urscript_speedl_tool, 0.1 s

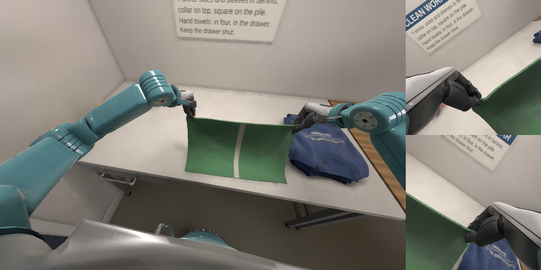R 344 364 346, -15 98 13, 19 -10 98, 0, tips 16 38 124, 22 50 125, 4 49 126. L -45 365 417, 19 98 6, -18 9 -98, 0, tips 13 -40 124, 22 -49 125, 5 -49 125. Base. Head 10 50. Camera 1397, 0 77 64, 100 0 0

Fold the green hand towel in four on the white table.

speedl(in_tool([-0.009, 0.038, 0.042, -0.09, 0.02, -0.02]), a=5) # right
rq_move(255) # right
set_thumb([0.000, 0.000, 0.000]) # right
set_index([0.000, 0.000, 0.000]) # right
set_middle([0.000, 0.000, 0.000]) # right
speedl(in_tool([-0.005, -0.039, 0.042, 0.08, -0.01, 0.02]), a=5) # left
rq_move(255) # left
set_thumb([0.000, 0.000, 0.000]) # left
set_index([0.000, 0.000, 0.000]) # left
set_middle([0.000, 0.000, 0.000]) # left
set_base([0.000, 0.000, 0.00])
set_head([0.00, 0.00])
